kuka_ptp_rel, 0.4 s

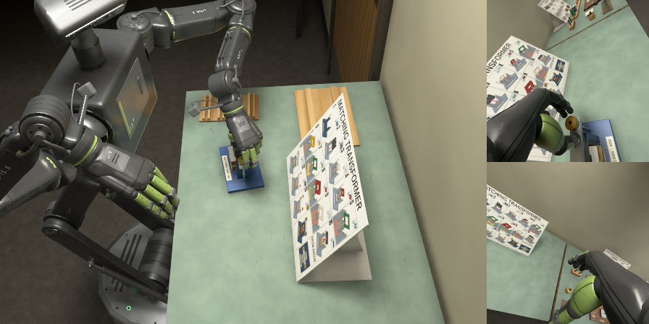R joints 35 116 15 106 118 -94 21, 286 -399 500, 0 0 -100, 100 0 0, 96, tips 15 -12 123, 21 106 124, 4 106 125, -13 107 122, -28 104 102. L joints 82 39 -95 130 50 -61 53, 364 25 121, -1 0 -100, -67 74 1, 37, tips 15 -21 124, 24 -73 126, 6 -73 125, -10 -40 66, -21 -39 60. Torso joints 441. Base. Camera 610 -888 1234, -17 62 -77, 98 19 -6

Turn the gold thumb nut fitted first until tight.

R: PTP_REL {A1 0.16, A2 -0.12, A3 -0.10, A4 0.29, A5 -0.09, A6 0.03, A7 0.19}
L: PTP_REL {A1 -3.01, A2 -11.80, A3 1.44, A4 1.28, A5 -8.25, A6 -30.32, A7 37.96}
L: GRIP(37.1)
SET_torso({t1 1.2})
